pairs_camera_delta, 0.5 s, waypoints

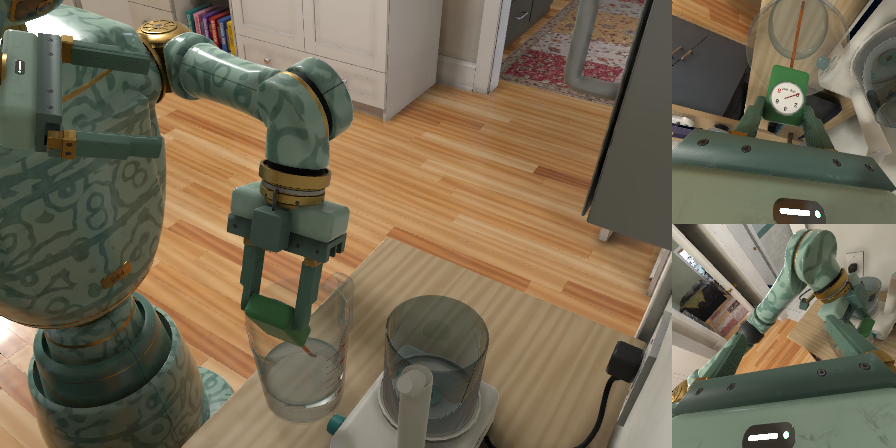R -191 -120 585, 89 3 46, 26 79 -55, 110. L -63 87 618, -16 94 30, 90 26 -35, 51. Camera 642, -2 -78 -62

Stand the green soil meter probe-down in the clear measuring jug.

R: position x=+0 y=+0 z=+0 | L: position x=+1 y=+15 z=+12 rotation rx=+0.8 ry=+0.2 rz=-0.3 grip=-10
